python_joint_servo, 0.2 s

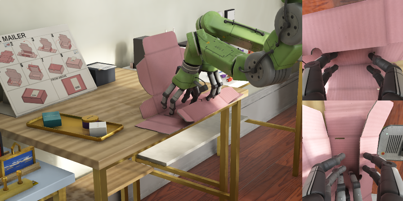R joints -21 4 27 76 44 -128 -117, 502 -44 828, 10 0 -99, -99 -4 -10, 43, tips 19 -25 147, 18 34 146, -18 33 146, -18 -26 147. L joints -18 -9 36 74 26 -95 -52, 535 60 805, 38 -7 -92, 15 99 -1, 75, tips 18 46 147, 18 -45 147, -18 -46 147, -18 46 147. Torso joints 724. Base. Camera -415 1338 1316, 61 -73 -29, -77 -64 -3
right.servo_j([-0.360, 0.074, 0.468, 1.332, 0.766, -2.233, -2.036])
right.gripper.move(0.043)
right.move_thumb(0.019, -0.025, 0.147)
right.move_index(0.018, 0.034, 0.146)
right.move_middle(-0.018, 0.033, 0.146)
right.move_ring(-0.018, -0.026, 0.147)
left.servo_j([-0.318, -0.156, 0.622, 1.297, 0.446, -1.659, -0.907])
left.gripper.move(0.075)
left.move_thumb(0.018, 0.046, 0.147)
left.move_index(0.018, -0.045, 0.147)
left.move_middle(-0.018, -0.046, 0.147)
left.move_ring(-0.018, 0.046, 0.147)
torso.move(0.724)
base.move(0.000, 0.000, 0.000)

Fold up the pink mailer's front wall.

right.servo_j([-0.365, 0.048, 0.452, 1.369, 0.718, -2.172, -2.065])
right.gripper.move(0.016)
right.move_index(0.018, 0.006, 0.142)
right.move_middle(-0.018, 0.011, 0.145)
left.servo_j([-0.324, -0.143, 0.592, 1.271, 0.418, -1.624, -0.914])
left.gripper.move(0.086)
left.move_thumb(0.018, 0.044, 0.147)
left.move_index(0.018, -0.056, 0.148)
torso.move(0.721)
